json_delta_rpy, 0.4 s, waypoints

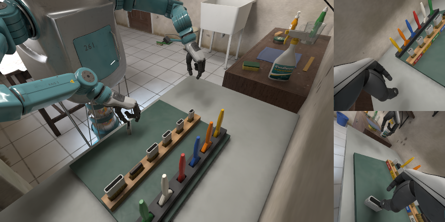R 358 -138 85, 5 3 -100, 87 48 6, 16, tips 15 25 124, 15 69 125, 7 43 74. L 500 165 158, 0 0 -100, -92 38 0, 14, tips 15 -26 124, 15 -68 125, 6 -43 74. Base. Camera 714 -502 562, -35 66 -67, 89 45 -3

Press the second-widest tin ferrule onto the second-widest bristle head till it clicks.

{"right": {"position": {"x": -18.5, "y": -6.5, "z": -5.2}, "rotation": {"roll": 0.0, "pitch": 0.3, "yaw": 4.4}, "thumb": {"thumb_x": 0.2, "thumb_y": 0.5, "thumb_z": 0.0}, "index": {"index_x": -0.1, "index_y": 0.1, "index_z": 0.0}, "middle": {"middle_x": 0.0, "middle_y": 0.1, "middle_z": -0.3}}, "left": {"position": {"x": 0.2, "y": 0.2, "z": -0.2}, "rotation": {"roll": 0.1, "pitch": 0.0, "yaw": 0.0}, "thumb": {"thumb_x": 0.2, "thumb_y": 0.1, "thumb_z": 0.0}, "index": {"index_x": -0.2, "index_y": 0.1, "index_z": 0.0}, "middle": {"middle_x": -0.4, "middle_y": -0.2, "middle_z": -0.2}}}
